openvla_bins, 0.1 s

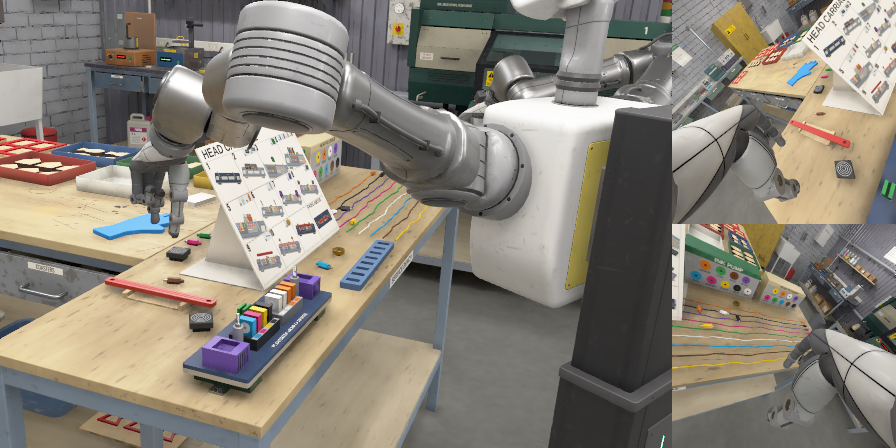R 325 -168 1693, -5 95 31, -46 -30 83, 43, tips 12 10 134, 17 92 135, 7 47 80, -11 44 71. L -268 -4 1079, -5 95 31, 64 27 -72, 36, tips 13 -14 134, 16 -87 135, 7 -47 80, -11 -43 72. Base. Camera 551, 5 -95 -31

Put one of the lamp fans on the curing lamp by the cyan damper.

128 128 128 128 128 128 107 128 128 128 128 128 128 128 128 128 128 128 128 130 134 133 128 151 135 90 128 128 128 128 128 128 128 128 128 128 128 128 128 128 128
